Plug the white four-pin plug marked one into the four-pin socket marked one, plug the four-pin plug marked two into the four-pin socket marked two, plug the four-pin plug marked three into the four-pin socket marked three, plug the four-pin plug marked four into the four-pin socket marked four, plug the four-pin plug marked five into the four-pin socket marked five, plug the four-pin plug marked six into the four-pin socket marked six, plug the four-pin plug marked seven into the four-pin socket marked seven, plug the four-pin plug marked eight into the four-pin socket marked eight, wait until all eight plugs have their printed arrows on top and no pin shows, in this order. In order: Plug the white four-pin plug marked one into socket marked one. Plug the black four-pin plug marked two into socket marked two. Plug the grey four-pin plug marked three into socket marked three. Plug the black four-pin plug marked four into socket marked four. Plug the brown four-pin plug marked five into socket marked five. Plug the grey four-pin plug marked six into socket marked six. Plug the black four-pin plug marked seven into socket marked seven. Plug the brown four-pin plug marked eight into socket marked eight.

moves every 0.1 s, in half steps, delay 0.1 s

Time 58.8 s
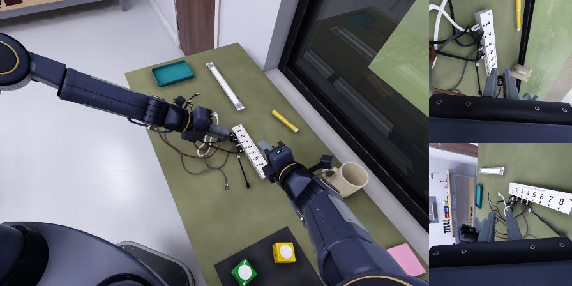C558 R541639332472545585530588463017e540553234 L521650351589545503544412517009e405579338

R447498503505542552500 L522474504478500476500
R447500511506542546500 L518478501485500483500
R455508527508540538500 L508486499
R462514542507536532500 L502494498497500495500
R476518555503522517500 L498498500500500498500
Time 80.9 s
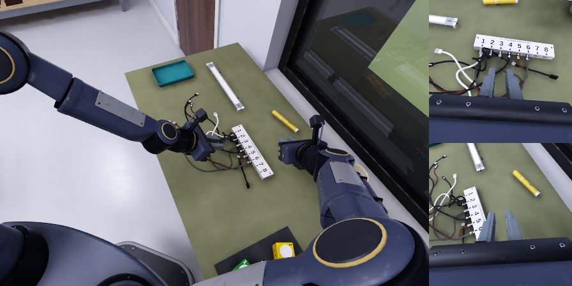C558 R558648346482567572597501522017e541559251 L509655348565567537550500413017e413559324

R415520558500462500500 L389464546500490502500
R415522558500462500500 L389464546500490502500
R415522558500464498500 L390464546500492500500
R414522560500468498500 L393466544500492500500
R412520562498470498500 L402468540500492500500
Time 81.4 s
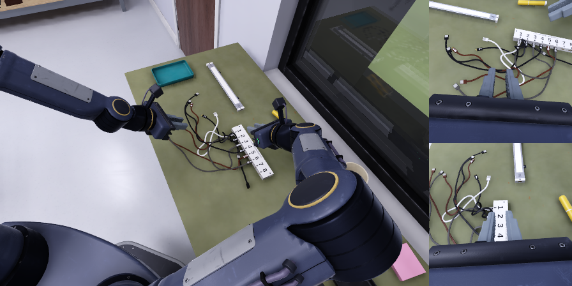C558 R536654362459567562584501554017e539568268 L480646360561567542557500418017e388550323

R410522563499472496500 L413472534
R412524562499476496500 L432478527500496500500
R414526560499480496500 L448482521
R424526554498486498500 L470488511
R435526546498490498500
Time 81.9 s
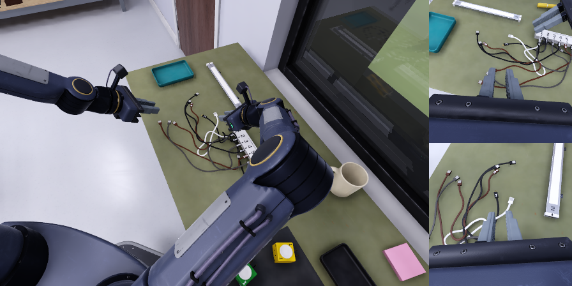C558 R513661379448570550570500572017e530577286 L462640368560567545560500420017e375546319

R458526531498494498500
R472526521
R486516510
hold
hold
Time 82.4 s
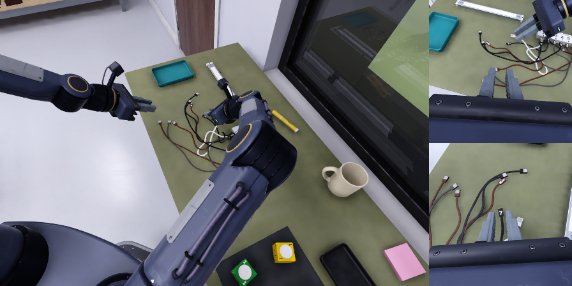C558 R505667385447571547567500574017e526582292 L461640368560567545560500420017e375546319

hold
hold
R498498498
hold
L500498500
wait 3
R489510506500492500500
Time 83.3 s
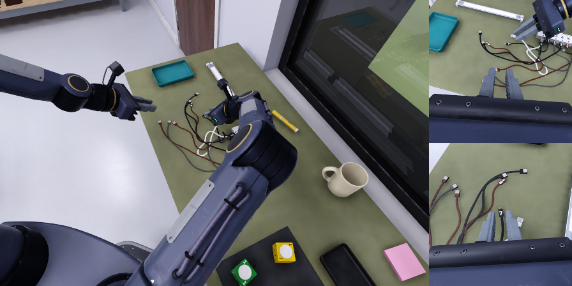C558 R505667385447571547567500574017e526582292 L461640368560567545560500420017e375546319

R479520515500486500500
R472528520500484500500
R475528518500486500500
R480526513
R487518506
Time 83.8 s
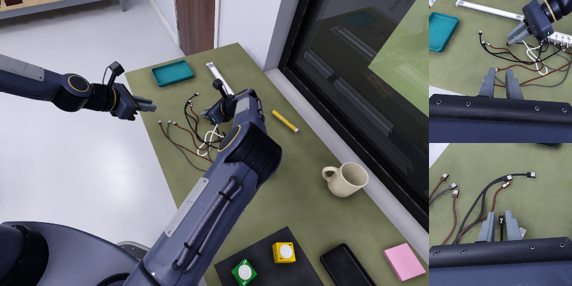C558 R499673389442571541558501582017e522593299 L461640369560567545560500420017e375546319

R491510503
hold
L500500498
hold
R498500498500498500483
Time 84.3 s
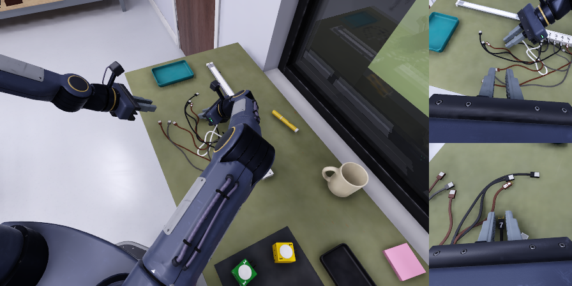C558 R498675390442571541558500581017e521594299 L461640368560567545560500420017e375546319

hold
hold
hold
hold
R498500498 L498498498
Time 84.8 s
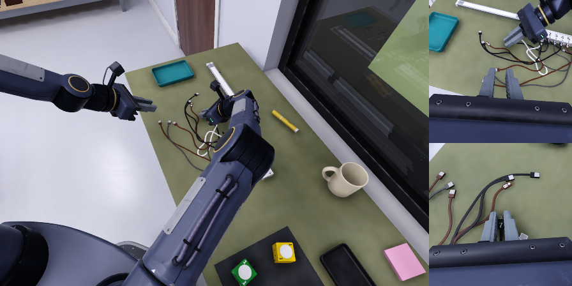C558 R498675390442571541557500582009e521594299 L461640368560567545560500420017e375546319

R498496498
R498484498498502502500
R500466498497504506500
R509456495489510514500
R516456493481518525500
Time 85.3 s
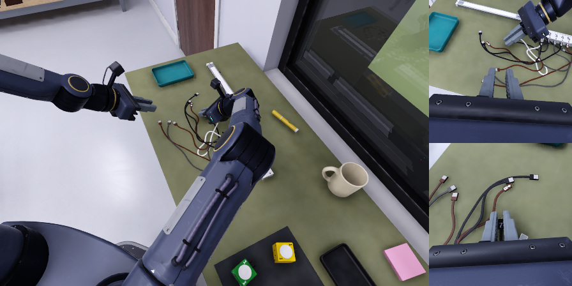C558 R498671390441570540559504581009e522591298 L461640368560567545560500420017e375546319

R524458488476526534500
R531460485472532542500 L502498498498500502500
R533464485472538544500 L512500500492496501500
R531470485474542546500 L524502500484492499500
R531474483477544549500 L535504500474488497500
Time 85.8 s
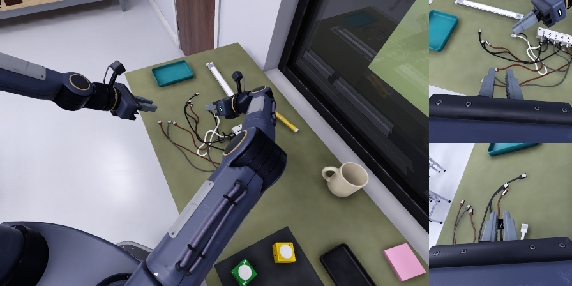C558 R506661387430557544571543556009e528591293 L463640369559569543562497421017e381544317

R531478483479546549500 L542504501466486496500
R531478483484546548500e549500452 L550502505459480493500e621492458
R529480485485548548500 L552502505453474490500e611508471
R529482483487548549500 L552504505449470487500e585522490
R527482482491548549500 L552506505450468481500
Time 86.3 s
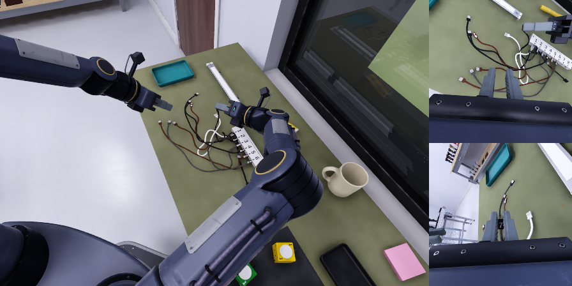C558 R514655383433534566557580517009e541590280 L476641370557578526573466440017e408543309

R527482482493550550500 L552508503452466473500
R526482480496550548500 L552508503457466466500
R528480479496552546500 L552508503463470457500
R528480479499552542500 L555506501466474451500
R525480482502544535500 L553504501473478447500
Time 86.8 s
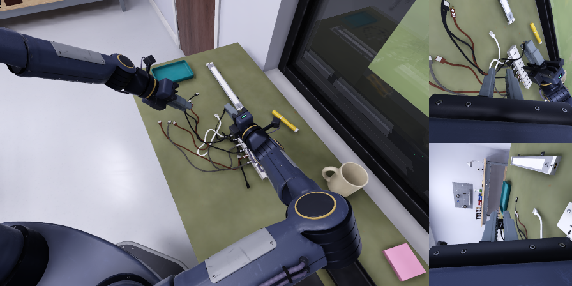C558 R522651379460514591519598493009e554597261 L491644371574566514568429482017e408553321

R523482482503538531500 L557506502476482441500e453584585
R519482483502530523500 L556506504480488440500e472600576
R515486486502522514500 L560502504486494439500e495608562
R509492493501512506500 L564504505492498442500
L566504507494500450500
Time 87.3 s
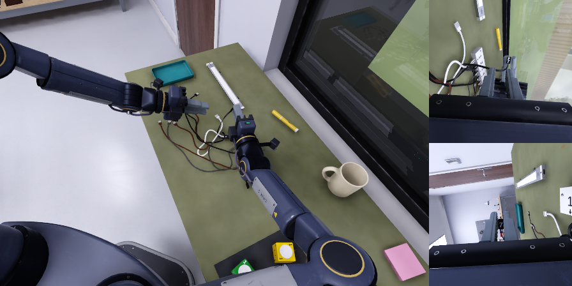C558 R528647375485507599495600493009e557605251 L507645372596524514523403506017e403578338

L568504508497500469500
L562502507
L552500503
L536500502
L518498501
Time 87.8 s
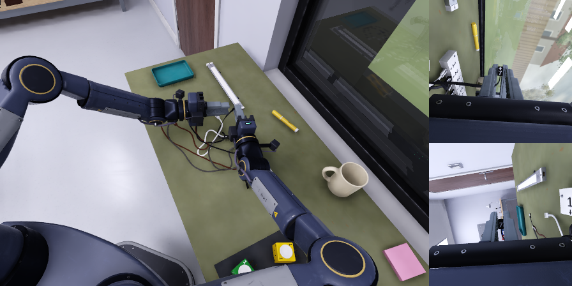C558 R528647375486506599495600493009e557605251 L524647374599506514505400508017e413592339

L504498499
hold
R496498497500502500500
hold
hold
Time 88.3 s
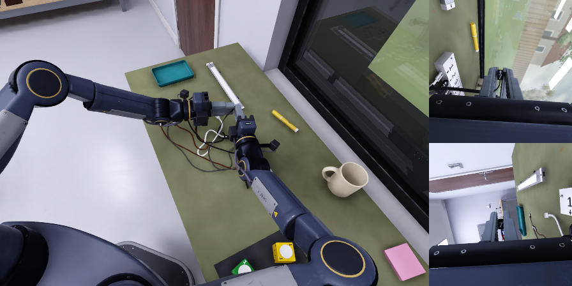C558 R528647375487506599495600493009e557605251 L525647374599506514505400507017e413592339

hold
hold
R498496500 L496498499
L494498499
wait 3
L498498498500500500483
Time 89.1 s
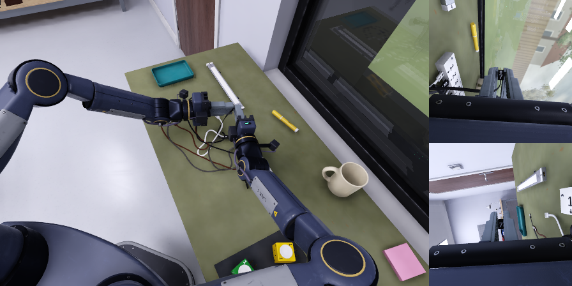C558 R528647375487507599495600493009e557605252 L525647374599506514505400507017e413592339

hold
hold
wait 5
R498498498500500500515
hold
hold
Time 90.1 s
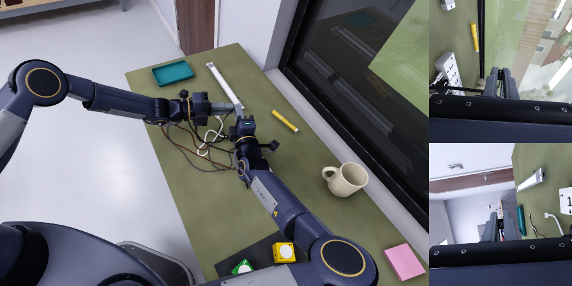C558 R528647375487507599495600493009e557605252 L525647374599506514505400507009e413592339

hold
hold
R496498499
R498498489
R501496470
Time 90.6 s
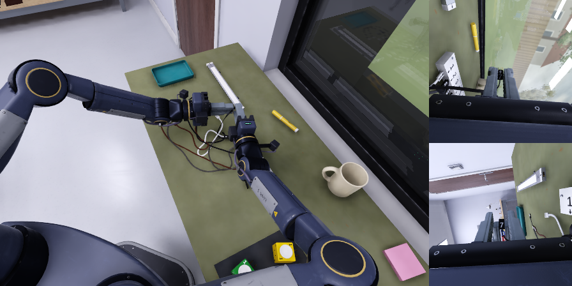C558 R528647374487507599495600493024e557604251 L525647374599506514505400507009e413592339

R507494450501498494500
R510492441499494484500
R516490434497492469500 L496500489502502500500
R520488430495490457500 L492506474502502502500
R525488429493488448500 L487512459505504507500
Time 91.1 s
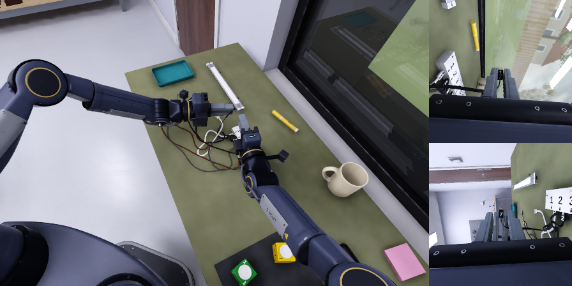C558 R532645358484512598516598491024e559594238 L524647372599507513506400507009e412591339

R526488431490486443500 L485516447511508516500
R529488436488484441500 L482522440520512524500e507456485
R529490440486486441500 L480532438525516531500
R529490440484486440500 L479542460530520536500
R529490440482486440500 L478548500536522539500
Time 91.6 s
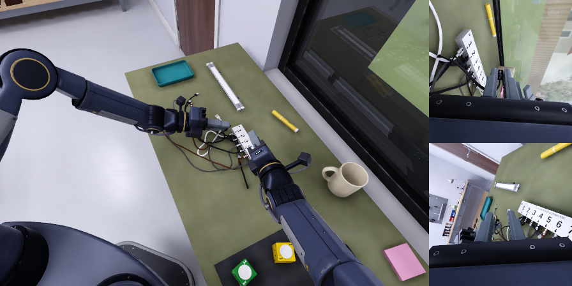C558 R541643341483533593565575486024e552571228 L520655358596528505528405486009e414581336

R528490442480486442500 L486550524540522539500
R531490440478488441500 L498548522542520540500
R531490438477488443500 L513536496544520536500
R532492434477488447500 L525520464545520534500
R532492434478490451500 L528506442547518533500
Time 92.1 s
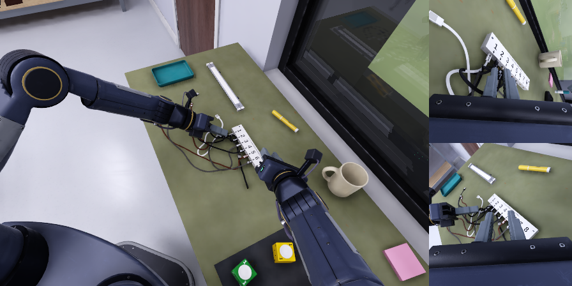C558 R549641325496556583595529485024e538551224 L521666359582557504550432446009e426577327

R529492436479492458500 L528500432548518529500
R526494444483494469500 L526500431546518526500
R522494455488496478500 L528500430547518524500
R516498466490498486500 L531504426547518522500e515500486
R505498485 L531506428543516520500e509520506
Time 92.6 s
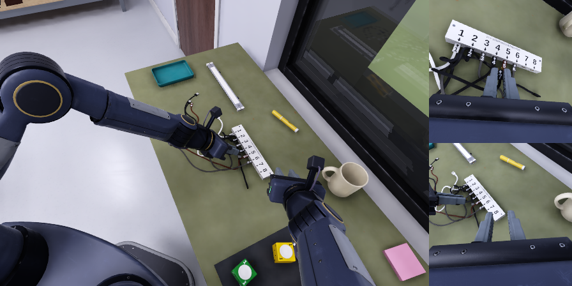C558 R557640312509567574599501488024e527542222 L530667340568571519550475417009e435570315

L535510441538514515500e526526490
L536518458529510509500e542526469
L535524474519506505500
L528526493
L516520503502502500500
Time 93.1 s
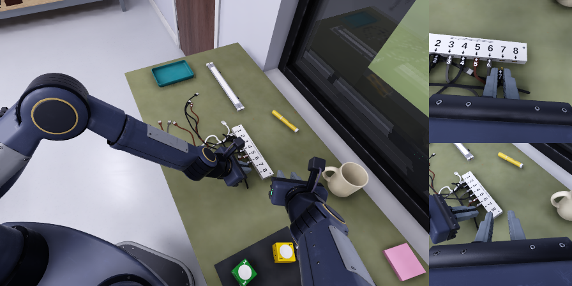C558 R557640312509567574599500488024e527541222 L539672331564571531544500410009e444578310

L503508505
hold
L498498500
R498498498
hold
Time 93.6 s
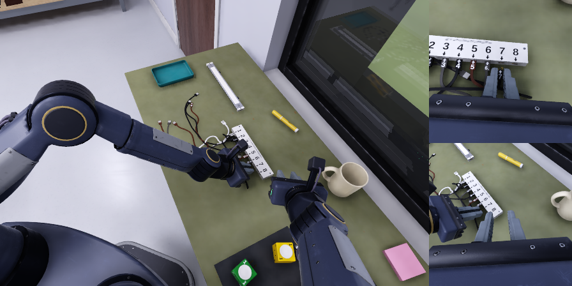C558 R557640312509567574599501488024e527541222 L540674332564571530543500410009e444579310

L500498498
L504498501
L506498501
L506498501
L504498501
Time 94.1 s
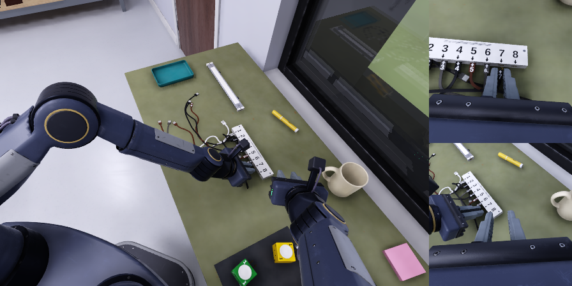C558 R557640312509567574599500488024e527541222 L542674332564571530543500410009e445580309

L502498500
L504498503
L508498503
L506498503
hold
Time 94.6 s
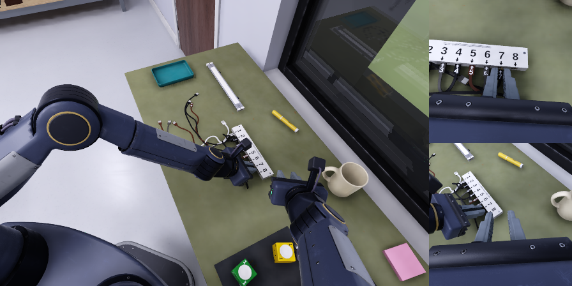C558 R557640312509567574599500488024e527541222 L542674333564571530543500410009e446581309

hold
hold
L506496503
L508496503
L509496506
L511496506
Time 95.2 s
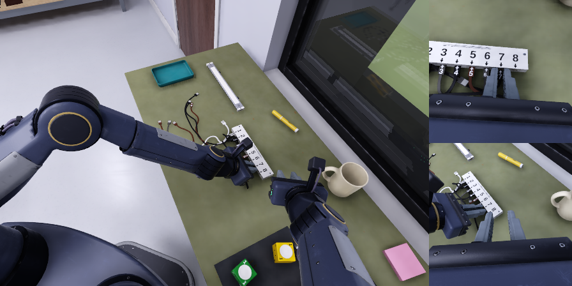C558 R557640312509567574599500488024e527542222 L543674333564571530543500410009e446582309

hold
hold
L502496500
L496496497
hold
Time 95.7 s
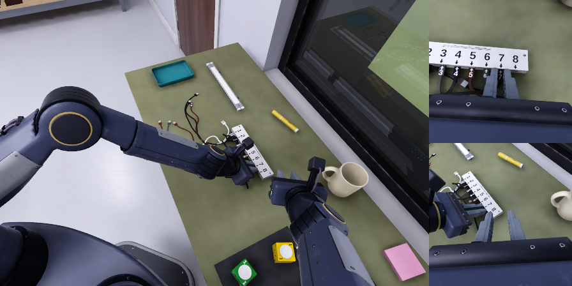C558 R557640312509567574599501488024e527542222 L543674333564571530543500410009e446581309

L496496497
hold
hold
L496496497500500498515
L496496497500500498508
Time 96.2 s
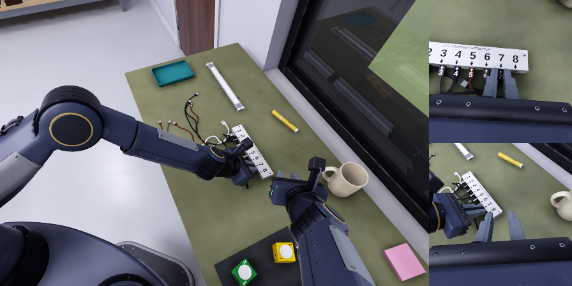C558 R557640312509567574599501488024e527541222 L543674333564570530543500410009e446581309

hold
L496496497500500500500
hold
hold
L494498499
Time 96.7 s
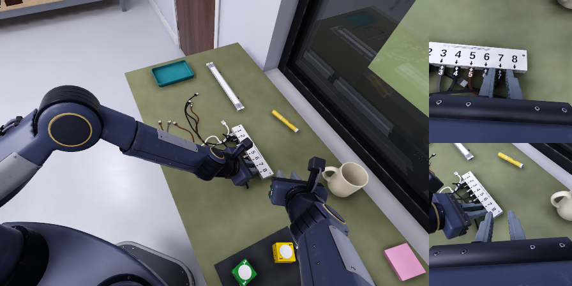C558 R557640311509567574599500488024e527541222 L543673333564570531543500410017e446581308

L489484496
L478468496
L462460510502492498500
L446466529502484498500
L436474552502476500500
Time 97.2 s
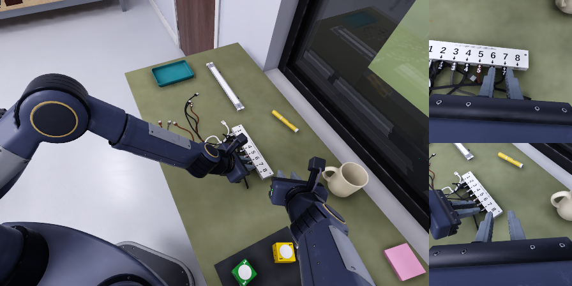C558 R557640312509567574599501488024e527541222 L536667335563570535548500412017e441573310

L431484567500470500500
L430492575502464498500
L429496579502462498500
L431496579502458498500
L432496577504456499500
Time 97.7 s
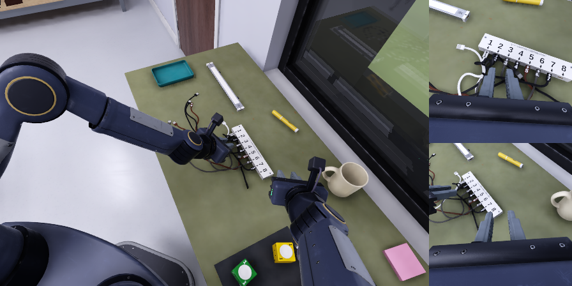C558 R557640312509567574599501488024e527541222 L519664355549568554573500432017e434569315

L432496575504456499500
L432496575502456498500e495502507
L432494575503458496500
L432494573504460499500
L430496577504460499500
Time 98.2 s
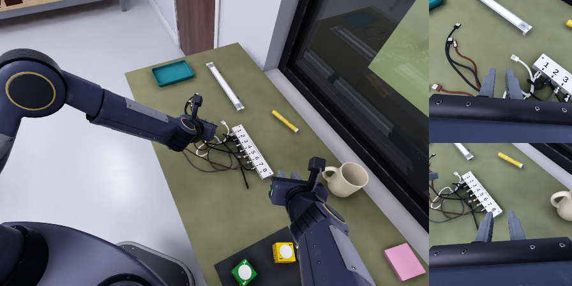C558 R557640312509567574599501488024e527541222 L501664376525566571594501466017e432570318

L434498574502464498500
L442502567502472498500
L451508560502478500500
L467516547502486500500
L482520531500492500500
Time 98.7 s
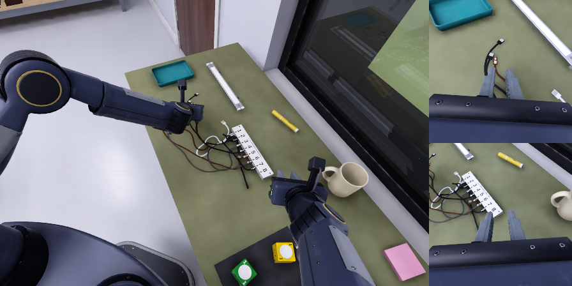C558 R557640312509567574599500488024e527541222 L488666393508565576599500489017e429575324

L491512515500496500500
L497502504
hold
hold
L498508512500498498497
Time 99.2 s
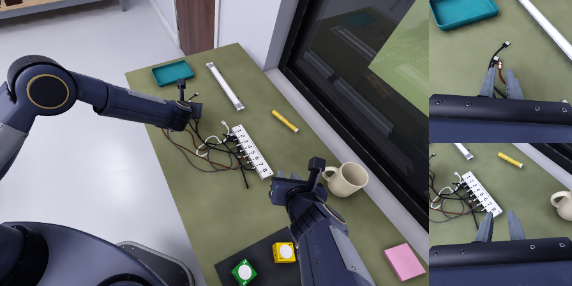C558 R557640312509567574599500488024e527541222 L487667395507565576600500491017e430578324

L499518526
L500526535500498500500
L500524533502498500500
L500522524
L500516514
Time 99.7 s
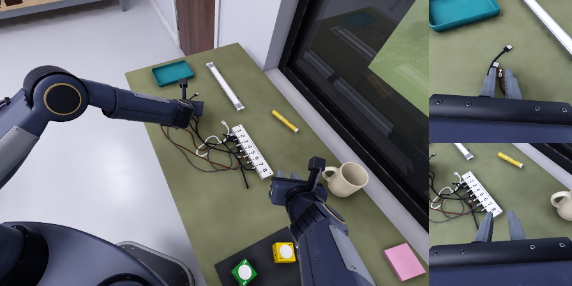C558 R557640312509567574599500488024e527541222 L488674402505564576600500493014e431587327

L499508506
hold
hold
L498500500500500500486
hold
